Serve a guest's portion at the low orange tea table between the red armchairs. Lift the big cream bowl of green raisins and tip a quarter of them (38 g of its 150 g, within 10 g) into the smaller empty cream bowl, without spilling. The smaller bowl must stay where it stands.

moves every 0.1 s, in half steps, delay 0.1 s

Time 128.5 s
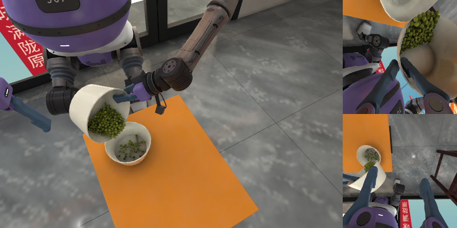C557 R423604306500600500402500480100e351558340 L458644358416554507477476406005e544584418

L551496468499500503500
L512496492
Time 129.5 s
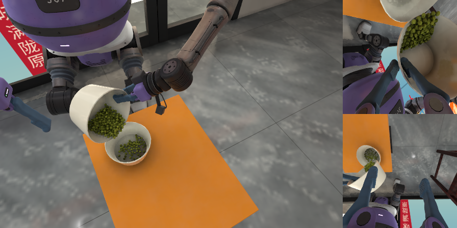C557 R423604306500600500402500480100e351558340 L458644358416554507477476406005e544585418

hold
hold
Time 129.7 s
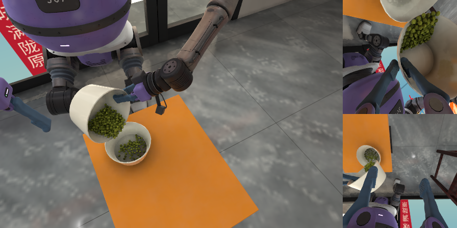C557 R423604306500600500402500480100e351558340 L458644358416554507477476406005e544585418

L529496482499500503500
L548496469
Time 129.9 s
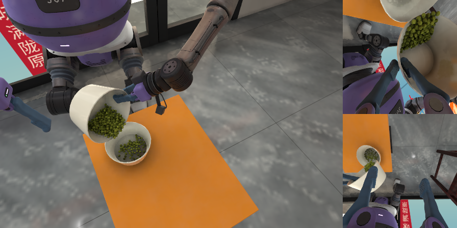C557 R423604306500600500402500480100e351558340 L460644357416554507477477406005e544585418

L511496491
L463498524
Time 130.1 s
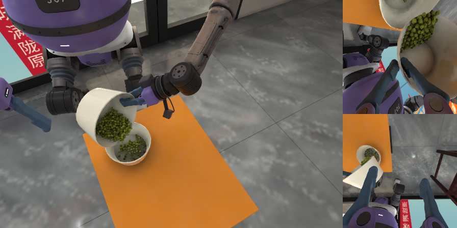C557 R423604306500600500402500480100e351558340 L464644354416553507478477405005e544584417

L463498524
L486496509497500503500
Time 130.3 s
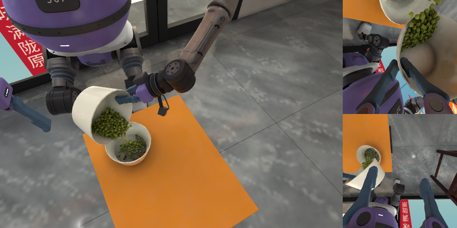C557 R423604306500600500402500480100e351558340 L459644358416554507477477405005e544585418

hold
hold
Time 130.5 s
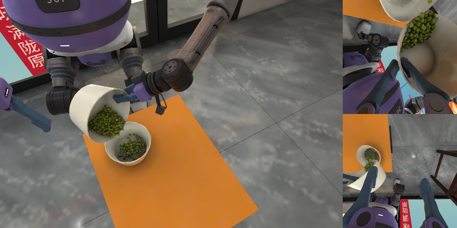C557 R423604306500600500402500480100e351558340 L458643358415553507478476406005e544585418

hold
hold
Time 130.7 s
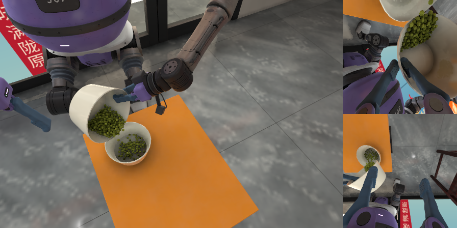C557 R423604306500600500402500480100e351558340 L458643358415553507478476405005e544585418

hold
L500498500
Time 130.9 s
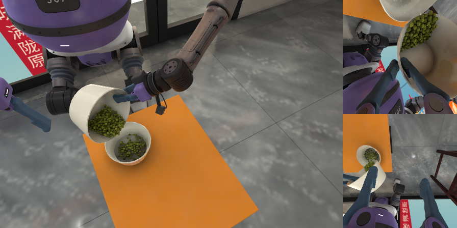C557 R423604306500600500402500480100e351558340 L458643358415553507478476405005e544585418

hold
hold
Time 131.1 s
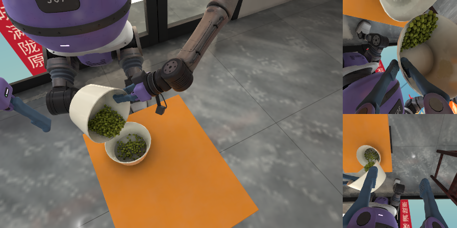C557 R423604306500600500402500480100e351558340 L458643358415553507478476405005e544585418

hold
hold
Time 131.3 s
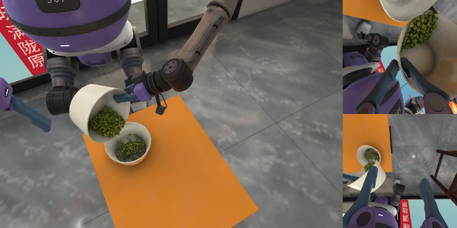C557 R423604306500600500402500480100e351558340 L458643358415553507478476405005e544585418

hold
hold
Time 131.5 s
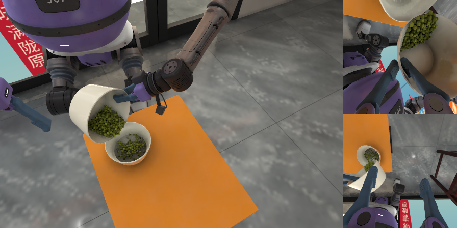C557 R423604306500600500402500480100e351558340 L458643358415553507478476405005e544585418

L502496499491500491500
L504496498486500480500
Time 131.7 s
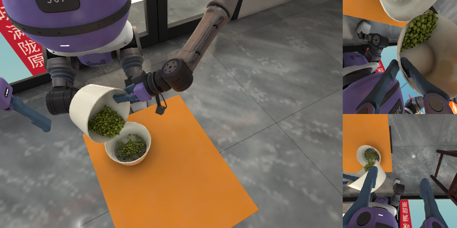C557 R423604306500600500402500480100e351558340 L458644358417556506477475406005e544584418

L502498499482500475500
L499502503480500472500
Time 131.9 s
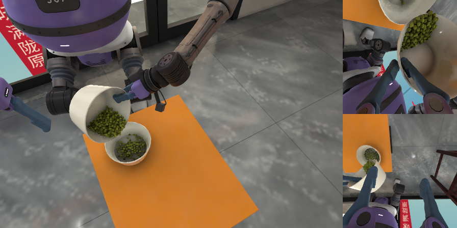C557 R423604306500600500402500480100e351558340 L458643358422563503475473407005e545583418

L494504505480500472500
L492506506479500472500e502474481
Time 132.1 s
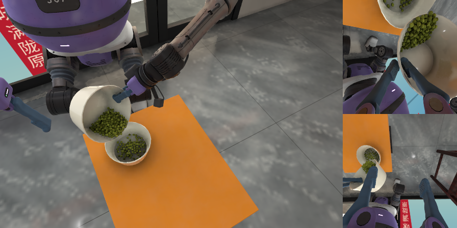C557 R423604306500600500402500480100e351558340 L458644358432574497471469409005e546578416

L492508506479500472500e500478480
L492504506479500472500e494490483
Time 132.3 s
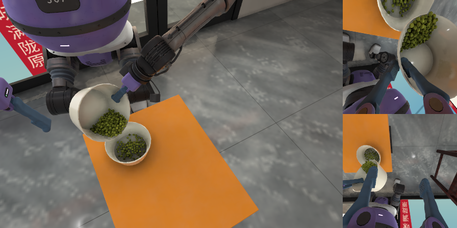C557 R423605306500600500402500480100e351558340 L457645359439579492468467411005e547577415

L492498506479502472500
L496492502479500472500
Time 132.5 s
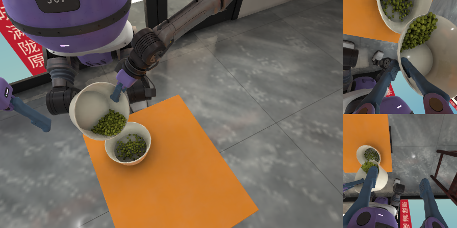C557 R423604306500600500402500480100e351558340 L456646360451586485463464415005e546575412

L514494491477498473500
L535498480477498473500
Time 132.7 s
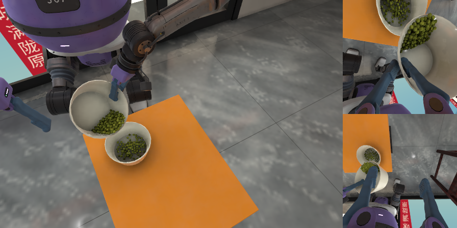C557 R423604306500600500402500480100e351558340 L456645359459589480460462416005e545575411

L562502467479498474500
L583504455480496476500e512480512
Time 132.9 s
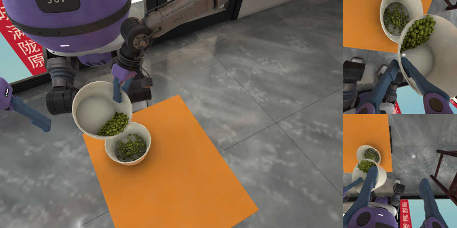C557 R423604306500600500402500480100e351558340 L461646357469591472457460419005e545575411

L594504450484496479500
L594504450485496481500
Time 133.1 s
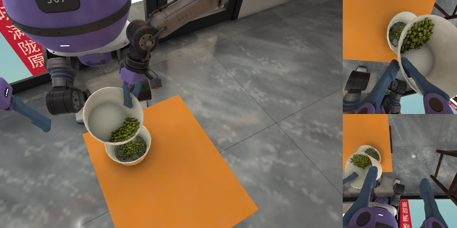C557 R423604306500600500402500480100e351558340 L474647350479591465453459421005e548572413

L595508452485494483500
L593510453486494484500
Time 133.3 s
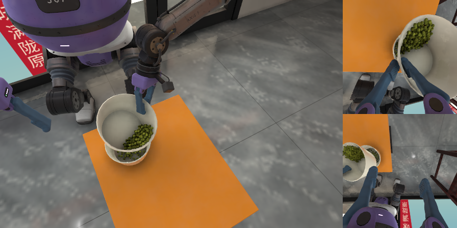C557 R423604306500600500402500480100e351558340 L482648346485591461452459422005e549571414

L592516451488496484500
L590520452489496485500e503492501
